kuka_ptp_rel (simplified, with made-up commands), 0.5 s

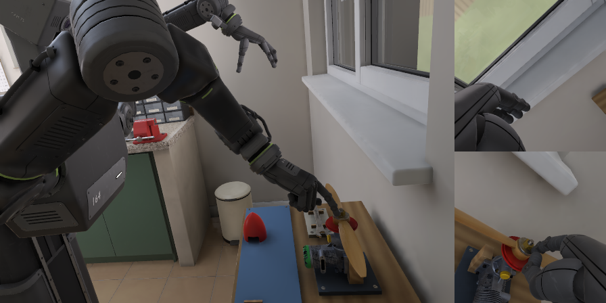R joints 125 15 -132 111 73 -67 122, 525 -79 132, 5 -2 -100, 91 -42 5, 0, tips 27 65 79, 23 97 100, 4 34 54, -8 32 49, -18 31 46. L joints -9 127 33 104 111 -67 34, 480 304 387, 0 0 -100, -100 0 0, 81, tips 13 10 103, 18 -89 104, 3 -90 105, -11 -90 102, -24 -88 86. Torso joints 684. Base. Camera 450 -599 448, -9 94 -31, 99 5 -15

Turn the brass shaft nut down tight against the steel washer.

R: PTP_REL {A1 0.19, A2 0.17, A3 0.03, A4 0.39, A5 -0.06, A6 -0.13, A7 0.16}
R: SET_index({index_x 1.9, index_y -11.2, index_z 5.7})
L: PTP_REL {A1 0.26, A2 -0.16, A3 -0.05, A4 0.20, A5 -0.06, A6 -0.11, A7 0.06}
SET_base({forward 0.0, left 0.1, turn_left 0.05})
